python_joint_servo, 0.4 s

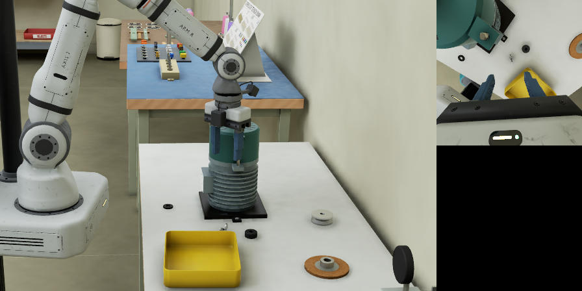R joints -12 12 117 0 51 -41, 486 91 934, 1 0 -100, 80 -60 1, 59. Torso joints 407. Base. Camera 558 -1609 1531, -5 95 -32, 100 6 3
arm.servo_j([-0.212, 0.212, 2.036, -0.001, 0.885, -0.719])
arm.gripper.move(0.059)
torso.move(0.407)
base.move(0.000, 0.000, 0.000)

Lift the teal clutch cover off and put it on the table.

arm.servo_j([-0.326, 0.164, 1.843, 0.002, 1.132, -0.228])
